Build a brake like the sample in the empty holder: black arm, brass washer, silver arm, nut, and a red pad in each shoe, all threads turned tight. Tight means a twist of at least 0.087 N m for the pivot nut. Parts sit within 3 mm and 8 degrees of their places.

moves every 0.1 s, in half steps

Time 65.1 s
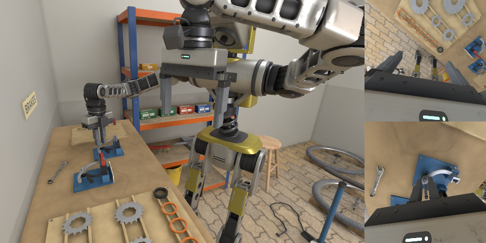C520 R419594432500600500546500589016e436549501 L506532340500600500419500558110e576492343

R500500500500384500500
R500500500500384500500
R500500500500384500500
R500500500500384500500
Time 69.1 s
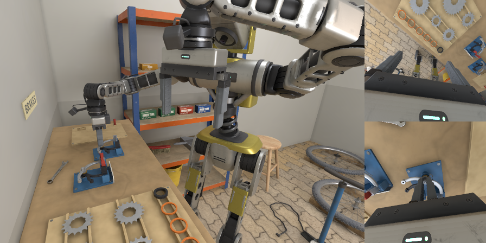C520 R419595432500600500466500594009e435546502 L506532340500600500419500558110e576492343

R502500500500616500500
R502500500500616500500
R502500500500616500500
R500500500500616500500
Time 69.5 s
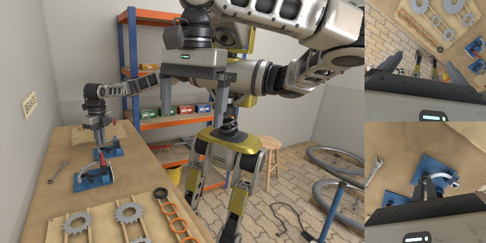C520 R419595432500600500549500587009e436549501 L506532340500600500419500558110e576492343

R500500500500616500500
R500500500500616500500
R500500500500606500500
R500500500500588500500
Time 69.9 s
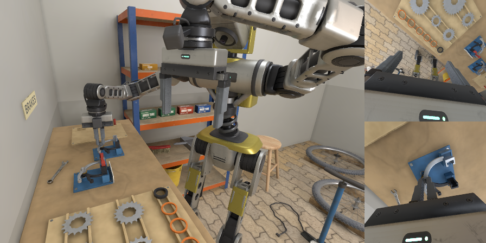C520 R419595432500600500597500523009e438553500 L506532340500600500419500558110e576492343

R500500500500560500500
R500500500500528500500
hold
hold
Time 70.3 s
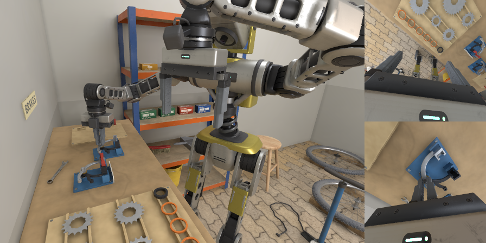C520 R419595432500600500600500496009e439555499 L506532340500600500419500558110e576492343

R500500500500498500510
R500500500500500500507
R500500500500496500500
R500500500500470500500
